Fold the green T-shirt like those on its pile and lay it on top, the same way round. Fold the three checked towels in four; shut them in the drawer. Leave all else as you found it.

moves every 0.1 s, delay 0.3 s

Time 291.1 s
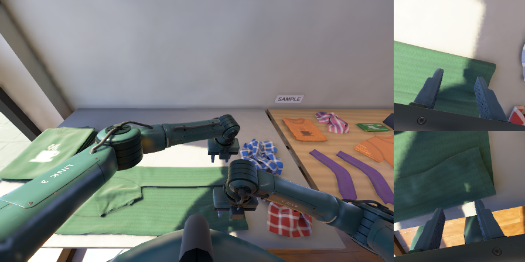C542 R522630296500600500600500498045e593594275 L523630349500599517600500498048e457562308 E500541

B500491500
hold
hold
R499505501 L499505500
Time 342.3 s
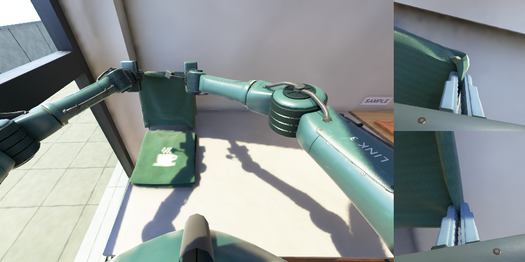C542 R487566420482525595496403525006e545542310 L438566422502525597500403525007e401556302 E500541

R500511478496503499500 L500512478496500500500
R500513479496504499500 L500513479496500500500
R500514480496504500500e505497501 L500514480496500500500
R500514481495503500500e506497500 L500514481495500500500
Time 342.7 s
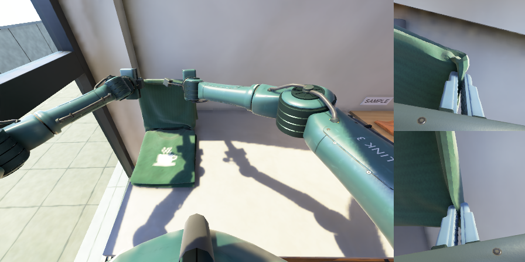C542 R487571414486530594495405529006e549542311 L438571415502529596500404529007e397557299 E500541

R501514481495503499500 L500515481495500500500
R500514481496503499500 L500514482496500500500
R500515481496504499500 L500515482496500500500
R500515482496504500500 L500515482496500500500
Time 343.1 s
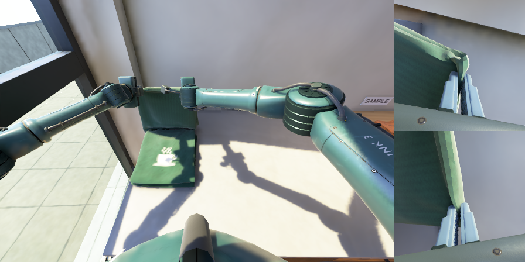C542 R487577404491537593497407536006e553541311 L437577405502536593501407536007e391559294 E500541

R500515482496503500500 L500515482496500500500
R500515482496502500500 L500515482496500500500
R500515482497502500500 L500515482497500500500e492500492
R500516482497503500500 L500515482497500500500
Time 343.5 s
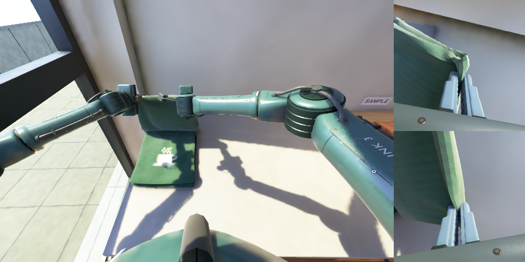C542 R487583397495541591498409541006e553543311 L437583398502541591501409541007e388560291 E500541

R500516482497503499500 L500516483
R500516483497502500500 L500517483497500500500
R500516483497502500500 L500517483497500500500
R500515485498502500500 L500514485497500500500
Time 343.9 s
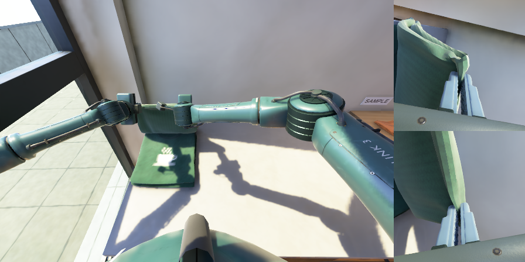C542 R487590390498545589499411545006e555545311 L437589391502545589501411545007e385561287 E500541

R500513487498502499500e496498500 L500513487
R500510490e494493501 L500510490499500500500
R500506493499501500500e497492500 L499508493
R501504496 L500503497499500500500
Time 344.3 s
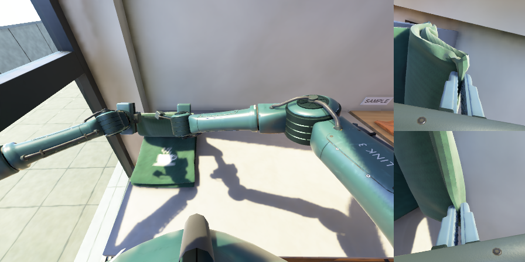C542 R486597382501549587500413549006e554547311 L437596384502548588501412548007e382563283 E500541

R501501499499501500500
hold
L499500500
hold
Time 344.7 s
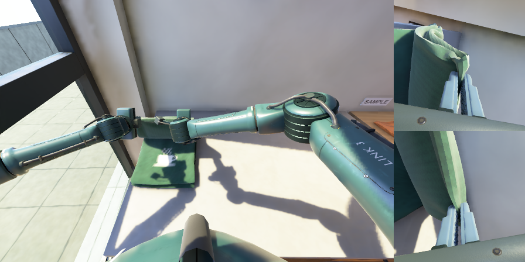C542 R487600381502549587501413549006e553546311 L437599382502549587501413549007e381564282 E500541

hold
hold
L500500500
hold
hold
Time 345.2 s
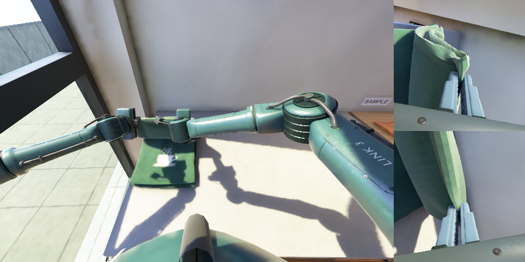C542 R486599381502550587501413550006e553546311 L437599382502549587501413549007e381564282 E500541

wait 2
R500504496 L500503496
R500507492 L500507492
R500512488 L499512488
R500515485 L499515485
R500517483 L500517483
R500516483 L500517483
R500517483e497502500 L500517483
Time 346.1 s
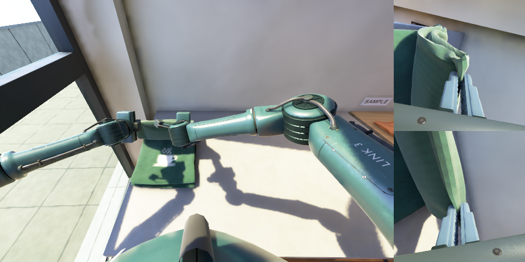C542 R486602378502550587501413550006e553547311 L437602379502549587501413549007e380565281 E500541

R500518483e495498500 L499517483
R500516483e495500500 L499516483499500501500
R500516482499500500500e498506499 L500516483
R500517482e497509499 L500518483
